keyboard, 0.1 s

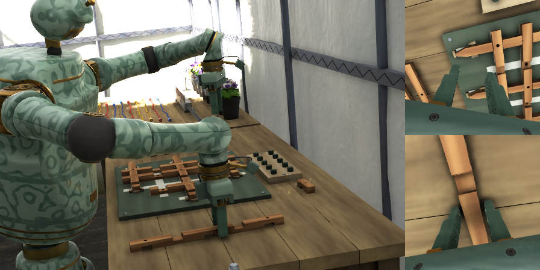R -12 512 1286, 0 100 0, 23 0 -97, 34. L 9 357 1886, 1 100 1, -29 1 -96, 37. Base. Camera 515, -2 23 97, 99 10 0

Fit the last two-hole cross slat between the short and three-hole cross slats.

R> x34
